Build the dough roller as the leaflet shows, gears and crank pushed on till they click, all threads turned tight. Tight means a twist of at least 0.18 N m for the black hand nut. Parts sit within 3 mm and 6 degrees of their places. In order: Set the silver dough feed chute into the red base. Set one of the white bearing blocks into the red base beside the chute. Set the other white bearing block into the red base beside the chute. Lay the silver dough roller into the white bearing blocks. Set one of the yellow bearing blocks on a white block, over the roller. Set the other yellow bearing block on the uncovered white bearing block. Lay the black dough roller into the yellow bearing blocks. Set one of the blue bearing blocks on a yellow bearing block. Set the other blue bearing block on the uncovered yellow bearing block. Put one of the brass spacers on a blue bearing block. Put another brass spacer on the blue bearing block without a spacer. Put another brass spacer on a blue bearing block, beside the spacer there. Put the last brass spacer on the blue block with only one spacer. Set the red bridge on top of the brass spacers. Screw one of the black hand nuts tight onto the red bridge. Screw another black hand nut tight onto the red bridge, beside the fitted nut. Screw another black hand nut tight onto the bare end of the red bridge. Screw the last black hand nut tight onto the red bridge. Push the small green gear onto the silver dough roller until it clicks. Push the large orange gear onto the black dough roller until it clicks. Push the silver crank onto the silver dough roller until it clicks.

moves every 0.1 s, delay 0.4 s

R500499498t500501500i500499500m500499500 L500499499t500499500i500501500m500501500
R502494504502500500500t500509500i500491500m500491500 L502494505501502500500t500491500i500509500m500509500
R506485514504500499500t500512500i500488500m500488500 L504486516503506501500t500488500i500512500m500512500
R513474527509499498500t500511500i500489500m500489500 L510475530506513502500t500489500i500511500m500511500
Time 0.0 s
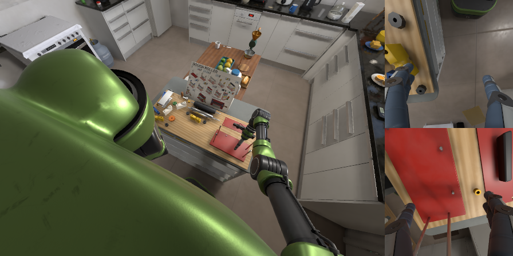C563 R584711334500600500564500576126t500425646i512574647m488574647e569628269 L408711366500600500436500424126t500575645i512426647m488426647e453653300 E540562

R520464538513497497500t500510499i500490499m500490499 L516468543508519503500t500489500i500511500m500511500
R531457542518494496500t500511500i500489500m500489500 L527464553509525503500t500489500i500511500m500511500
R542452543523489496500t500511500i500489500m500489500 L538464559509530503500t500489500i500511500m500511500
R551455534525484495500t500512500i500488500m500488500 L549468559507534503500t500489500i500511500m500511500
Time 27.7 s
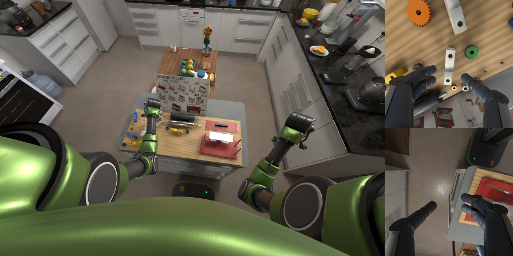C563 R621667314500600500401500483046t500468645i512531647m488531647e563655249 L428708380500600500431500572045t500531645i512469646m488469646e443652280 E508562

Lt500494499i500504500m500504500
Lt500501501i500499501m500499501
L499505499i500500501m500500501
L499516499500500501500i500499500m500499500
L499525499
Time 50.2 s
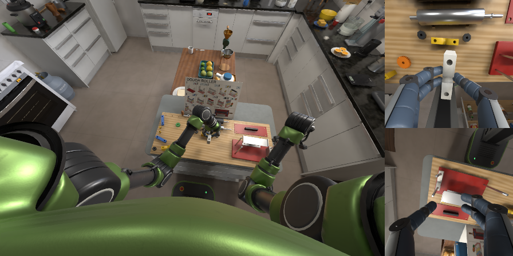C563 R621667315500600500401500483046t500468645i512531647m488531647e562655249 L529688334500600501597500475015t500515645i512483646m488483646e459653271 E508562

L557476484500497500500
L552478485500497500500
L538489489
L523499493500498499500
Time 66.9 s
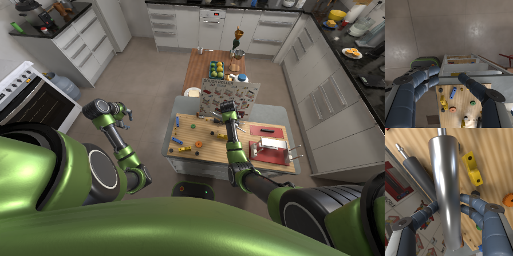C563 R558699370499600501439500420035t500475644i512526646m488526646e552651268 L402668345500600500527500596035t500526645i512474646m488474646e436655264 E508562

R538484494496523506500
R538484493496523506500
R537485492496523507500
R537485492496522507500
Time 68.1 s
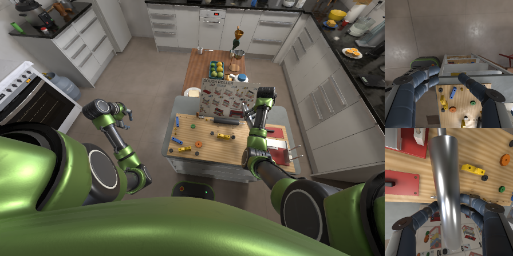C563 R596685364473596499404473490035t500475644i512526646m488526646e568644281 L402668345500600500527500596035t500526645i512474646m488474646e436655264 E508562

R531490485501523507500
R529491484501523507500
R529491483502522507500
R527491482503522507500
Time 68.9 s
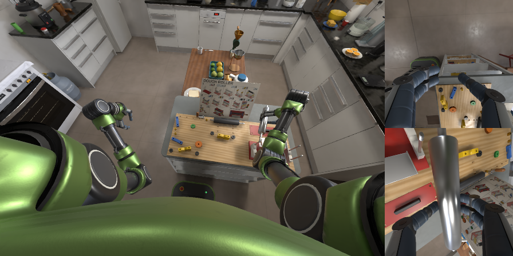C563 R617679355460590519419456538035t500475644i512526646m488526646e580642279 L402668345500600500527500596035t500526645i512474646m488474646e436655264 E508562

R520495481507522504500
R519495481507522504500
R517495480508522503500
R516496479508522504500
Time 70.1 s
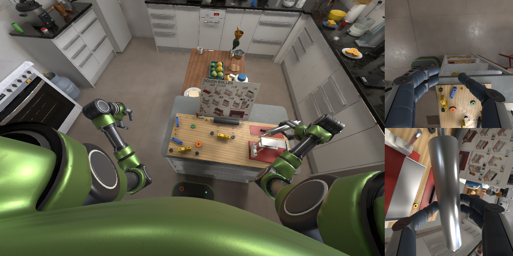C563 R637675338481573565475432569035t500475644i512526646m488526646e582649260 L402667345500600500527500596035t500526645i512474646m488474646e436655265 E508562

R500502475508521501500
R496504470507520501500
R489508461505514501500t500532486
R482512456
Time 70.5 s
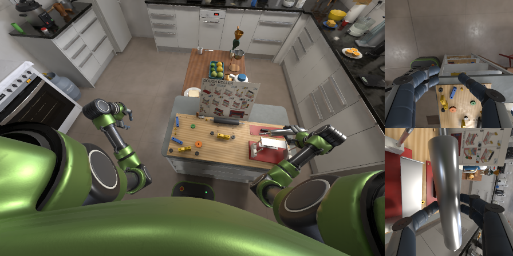C563 R640676331498567574496426567035t500475644i512526646m488526646e576653253 L402667345500600500527500596035t500526645i512474646m488474646e436655265 E508562

R481516463
R485517476
R492513489
hold
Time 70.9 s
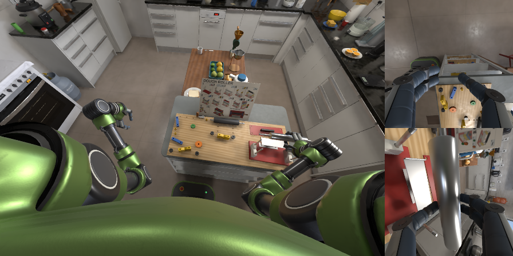C563 R639678321513562578511421561035t500474644i512526646m488526646e566656244 L402667345500600500527500596035t500526645i512474646m488474646e436655265 E508562

hold
hold
hold
hold
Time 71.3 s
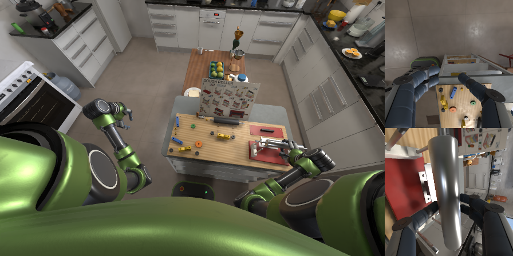C563 R634683314514561578511421560035t500474644i512526646m488526646e557657238 L402668346500600500527500596035t500526645i512474646m488474646e436655265 E508562

hold
R499498498
R498498498
hold
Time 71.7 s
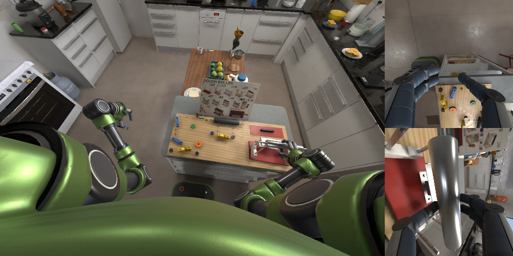C563 R634684313514561578511421560035t500474644i512526646m488526646e557657237 L402668345500600500527500596035t500526645i512474646m488474646e436655265 E508562

hold
hold
hold
hold
hold
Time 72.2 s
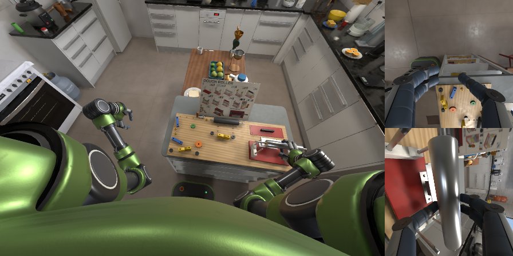C563 R634684313514562578511421561035t500474644i512526646m488526646e556657237 L402668345500600500527500596035t500526645i512474646m488474646e436655265 E508562

R501509499
R502520499501499499500
R501536498504499499500
R500545497508499498500
R499551497510500498500
R499550497510500498500
R500542498507501499500
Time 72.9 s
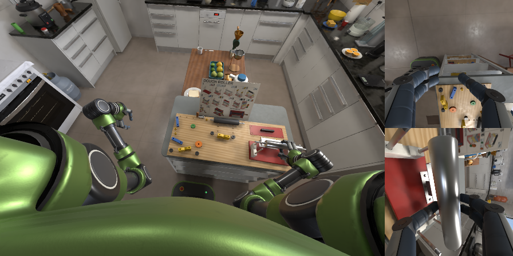C563 R634687313514561578511421560035t500474644i512526646m488526646e556657237 L402668345500600500527500596035t500526645i512474646m488474646e436655265 E508562

R499533498504501499500
R499522498
R499515498
hold
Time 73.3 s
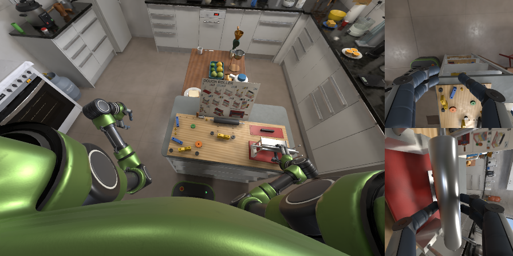C563 R634703313514553584509415552035t500474644i512526646m488526646e552657235 L402668345500600500527500596035t500526645i512474646m488474646e436655265 E508562

hold
R500499499
hold
hold
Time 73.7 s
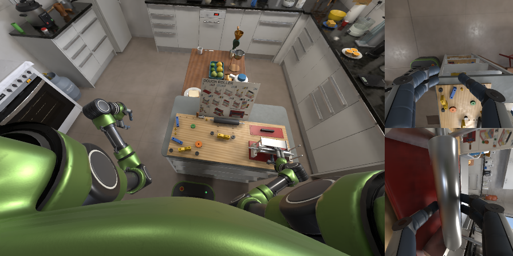C563 R634713313515550585508413549035t500474645i512526646m488526646e551657235 L402668345500600500527500596035t500526645i512474646m488474646e436655265 E508562

hold
hold
R501500500
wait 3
Rt500517495i500484495m500484495
R500499500t500499500i500499500m500499500
Rt500499500i500501500m500501500
R500499499t500498500i500503500m500503500
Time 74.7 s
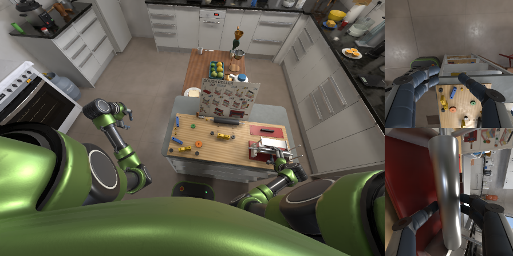C563 R635713313515550585508413549035t500474644i512526646m488526646e552657235 L402668346500600500527500596035t500526645i512474646m488474646e436655265 E508562

R499496493t500498500i500504500m500504500
R498490485t500496500i500505500m500505500
R496479477500499500500t500495500
R496468476499497500500t500497500
R502457490496486499500
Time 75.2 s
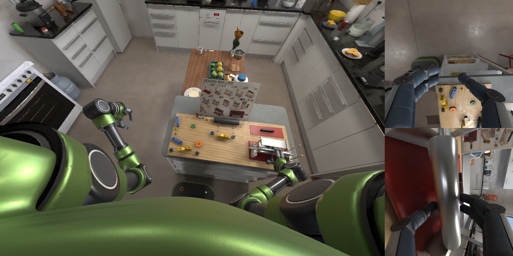C563 R635713313515550585508413549041t500471645i512528646m488528646e552657235 L402668346500600500527500596035t500526645i512474646m488474646e436655265 E508562

R507453509491473499500m500501500
R509455525488463498500
R504462532486460498500
R496471534486459497500
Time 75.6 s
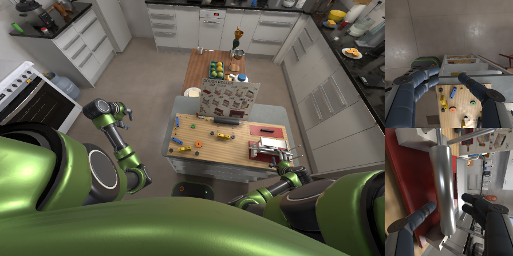C563 R633706306514551585507414550049t500466645i512532646m488532646e549657234 L402668346500600500527500596035t500526645i512474646m488474646e436655265 E508562

R488478534487458496500
R479486534487457494500
R472492534488457491500
R465499534489457489500
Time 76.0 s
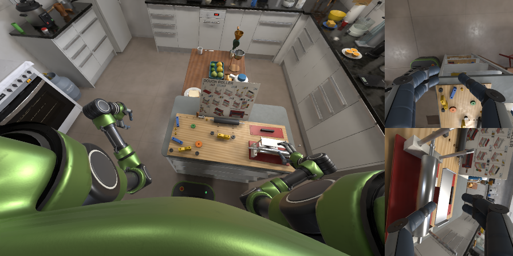C563 R634692314482562576482422560049t500466645i512533646m488533646e564656241 L402668346500600500527500596035t500526645i512474646m488474646e436655265 E508562

R461504533490457489500
R456509532492456487500
R452513531494454486500
R447516529497453484500
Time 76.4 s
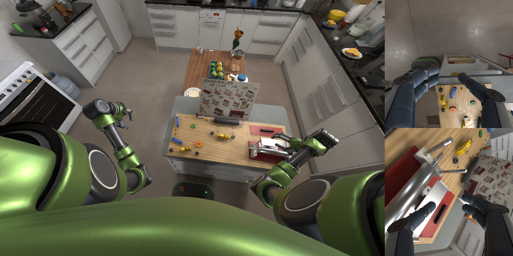C563 R627688325455575549447433553049t500466645i512533646m488533646e577652253 L402667345500600500527500596035t500526645i512474646m488474646e436655265 E508562

R444518527498453484500
R440520524501453484500
R438520522503452484500
R436521518506451484500
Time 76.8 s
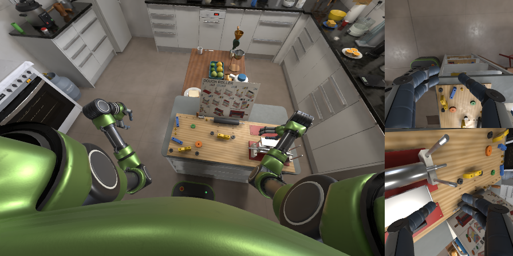C563 R612691336450585514417448522049t500466645i512533646m488533646e575650262 L402668345500600500527500596035t500526645i512474646m488474646e436655265 E508562

R436519515508450485500
R436518510511449486500
R436516506513449488500
R438512501515449490500
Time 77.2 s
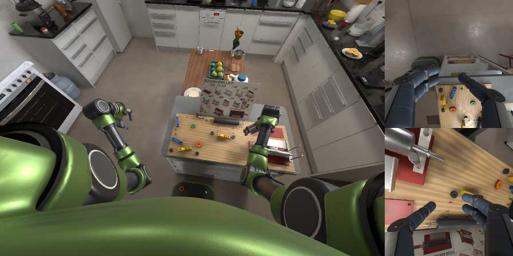C563 R592699344467594490411465471049t500466645i512533646m488533646e566652264 L402668345500600500527500596035t500526645i512474646m488474646e436655264 E508562

R444510498514453492500
R459511496511464495500
R475513497508478497500
R489511498504490499500
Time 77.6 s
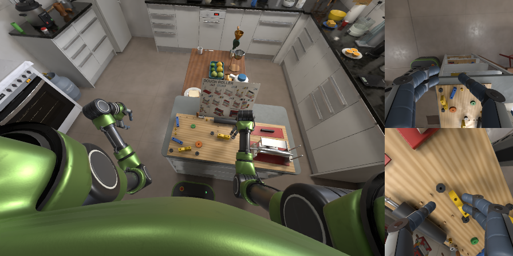C563 R571705348491599489441485421049t500466645i512533646m488533646e557655256 L402668345500600500527500596035t500526645i512474646m488474646e436655264 E508562

hold
R499501499501499501500
R500499499
hold
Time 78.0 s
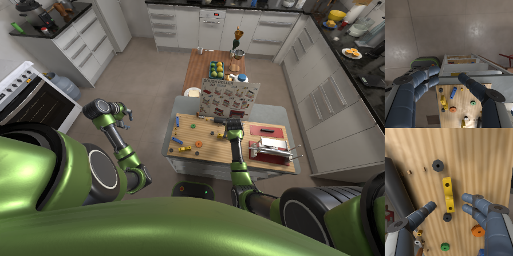C563 R557709348501600499476499403049t500466645i512533646m488533646e554656245 L403668345500600500527500596035t500526645i512474646m488474646e437655265 E508562

hold
hold
R501500499
hold
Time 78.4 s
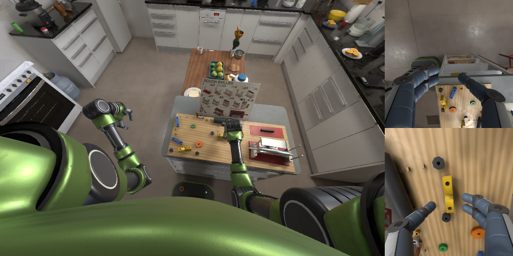C563 R557710347500600500478500402049t500466645i512533646m488533646e554657243 L402668345500600500527500596035t500526645i512474646m488474646e436655265 E508562

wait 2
R501510499t500503500i500496500m500496500
R502521499t500504500i500495500m500495500
R502529499499500500500
R502527499t500504500i500496500m500496500
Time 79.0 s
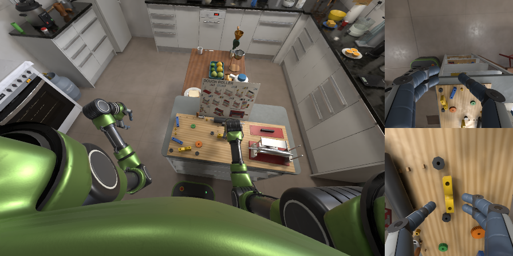C563 R557710347500600500478500402049t500466645i512533646m488533646e554657244 L402668345500600500527500596035t500526645i512474646m488474646e436655265 E508562

R501518499
Rt500512497i500491498m500490498
Rt500502500i500498500m500498500
Rt500509498i500492498m500492498
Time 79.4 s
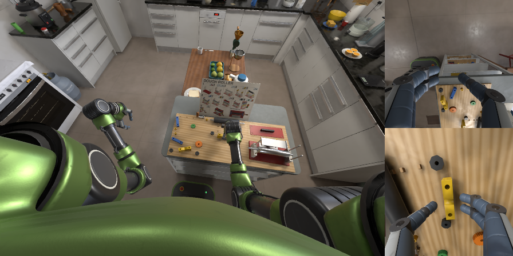C563 R557717348500600500478500402041t500470645i512528646m488528646e554657244 L402668345500600500527500596035t500526645i512474646m488474646e436655265 E508562

Rt500495502i500504501m500504501
R500500499t500500502i500498501m500498501
Rt500501501i500498501m500498501
Rt500504500
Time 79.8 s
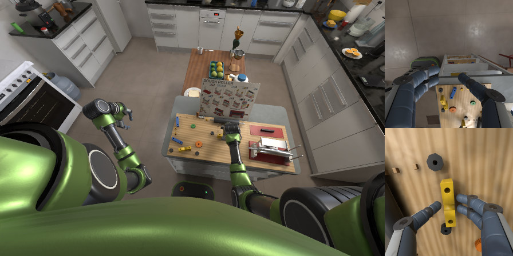C563 R557720347500600499478499402029t500477644i512523646m488523646e554656244 L402668345500600500527500596035t500526645i512474646m488474646e436655265 E508562

Rt500505500i500495500m500495500
R500500499t500504500i500496500m500496500
Rt500504500i500496500m500496500
Rt500504500i500495500m500495500
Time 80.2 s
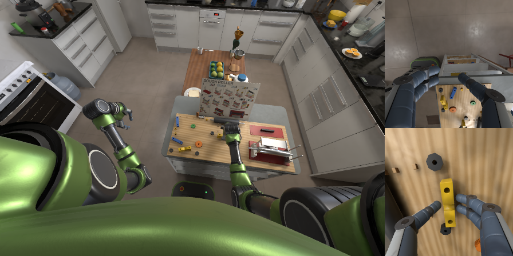C563 R557720347500600499478499402026t500478645i512521646m488521646e554656244 L402668345500600500527500596035t500526645i512474646m488474646e436655265 E508562

Rt500501500i500499500m500499500
R501500499t500505498i500497499m500497499
Rt500510496i500493497m500493497
R501498499t500513494i500491496m500491496
R501489499t500512495
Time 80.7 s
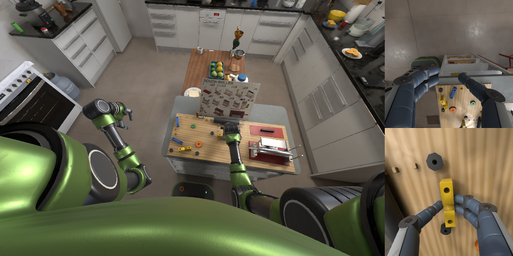C563 R557720348500600499478500402017t500482646i512516647m488516647e554656244 L402668345500600500527500596035t500526645i512474646m488474646e436655265 E508562

R503477498501504500500i500490497m500490497
R510466493501517500500t500511496
R520459486500533500500
R530456480500543500500
R536455476500547500500
R541457473500546500500
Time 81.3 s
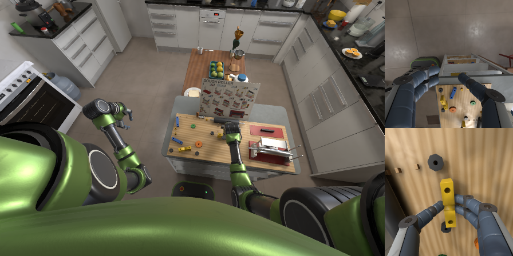C563 R557718347500600500477500403015t500484644i512516646m488516646e554657244 L402668345500600500527500596035t500526645i512474646m488474646e436655265 E508562

R543458472500545500500
R545460471499544500500
R545461470499543499500
R545463470499545499500
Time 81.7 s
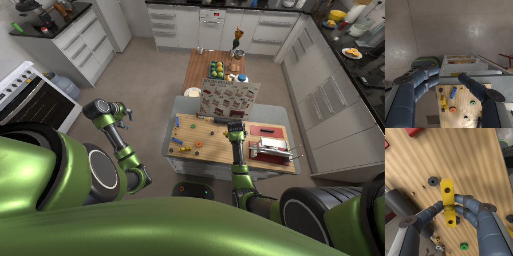C563 R566704342500600500439500421015t500484644i512516647m488516647e554657242 L402668345500600500527500596035t500526645i512474646m488474646e436655265 E508562

R545464470499545499500
R544465471499541500500
R540468473499532500500
R530481480499520500500
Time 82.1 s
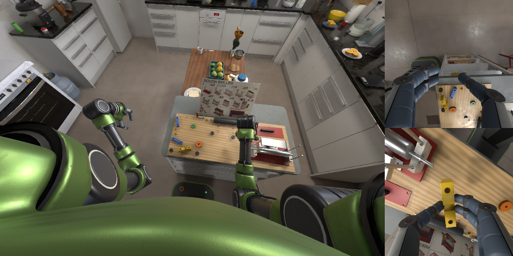C563 R580690333499600501408500462015t500484644i512516647m488516647e555657243 L402668345500600500527500596035t500526645i512474646m488474646e436655265 E508562

R518495487
R508503493
hold
hold
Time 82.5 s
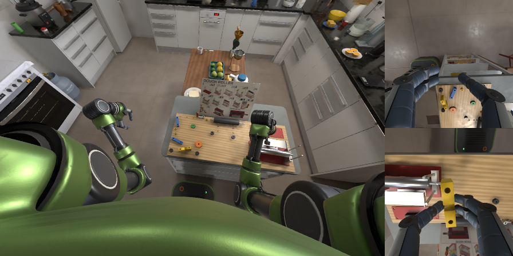C563 R595678323500600501400500509015t500484644i512516647m488516647e557656248 L402668345500600500527500596035t500526645i512474646m488474646e436655265 E508562

hold
hold
hold
hold
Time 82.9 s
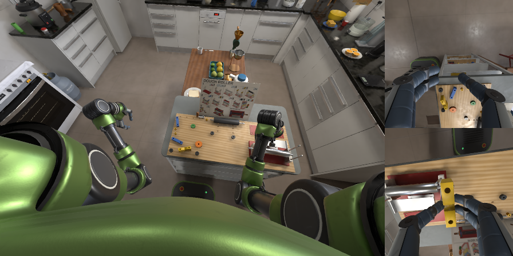C563 R599677320500600500401500517015t500484644i512516647m488516647e558656248 L402668345500600500527500596035t500526645i512474646m488474646e436655265 E508562

R509500497500501502500
R518500496501501504500
R522501495501501505500
R518502496
R511504497500500502500t500510497i500489496m500489496
R505505498
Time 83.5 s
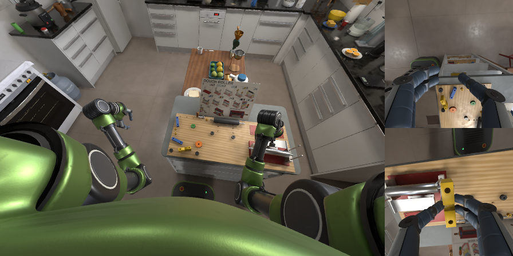C563 R600677320500600500401500517015t500484644i512516647m488516647e558656248 L402668345500600500527500596035t500526645i512474646m488474646e436655265 E508562

R501508498
R499510499
R499514499
R500515499
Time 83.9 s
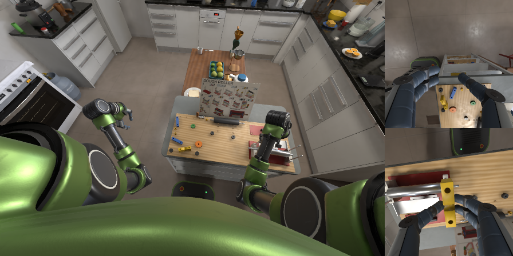C563 R606678319495600500402495518015t500484645i512516647m488516647e560656249 L402668345500600500527500596035t500526645i512474646m488474646e436655265 E508562

R501512499
hold
hold
hold
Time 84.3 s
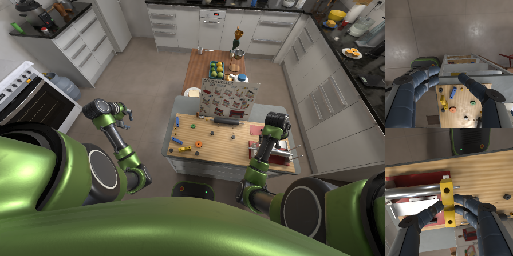C563 R606682319495600500402495518015t500483645i512515646m488515647e560656248 L402668345500600500527500596035t500526645i512474646m488474646e436655265 E508562

hold
R500508499
R500519499
R500532498
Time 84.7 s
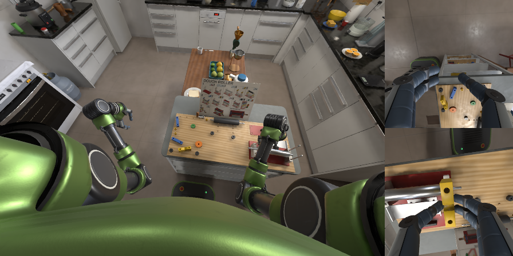C563 R606685319495600500402495518015t500483645i512515646m488515647e559656247 L402668345500600500527500596035t500526645i512474646m488474646e436655265 E508562

R500538498
R500535499
R500529499
R500520499
R500514499
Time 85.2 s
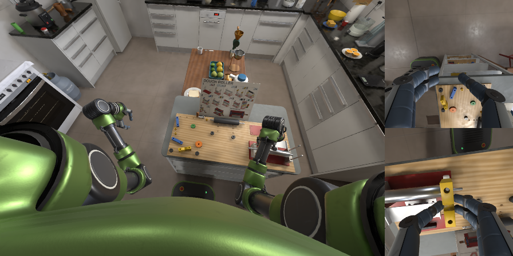C563 R607690319495600500402495518015t500483645i512515646m488515647e559656246 L402668345500600500527500596035t500526645i512474646m488474646e436655265 E508562

R500510499
R500508499
hold
hold
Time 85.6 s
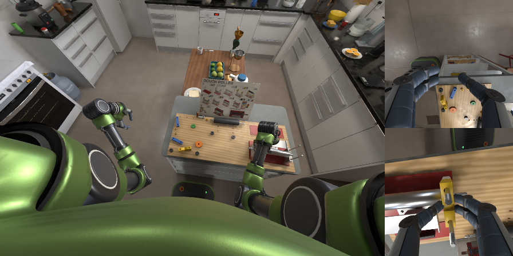C563 R606701319495600500402495518015t500483645i512515646m488515647e558656244 L402668345500600500527500596035t500526645i512474646m488474646e436655265 E508562

hold
hold
Rt500506498i500495498m500495498
Rt500499500i500499500m500499500
